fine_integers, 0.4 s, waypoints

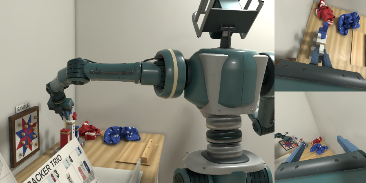R 573 -163 366, 61 79 -7, 78 -62 -10, 110. L 502 582 201, 53 -22 -82, -38 -92 0, 12. Base. Camera -960 571 582, 96 -23 -17, -23 -97 3
57341,-16282,36573,-17587,-7544,-15619,11000,50213,58157,20138,28315,-5605,9015,1182,0,0,0

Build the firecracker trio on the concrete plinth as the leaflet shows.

57334,-16277,36599,-17586,-7545,-15619,11000,50213,58157,19138,28356,-5619,8911,682,5,4,-2
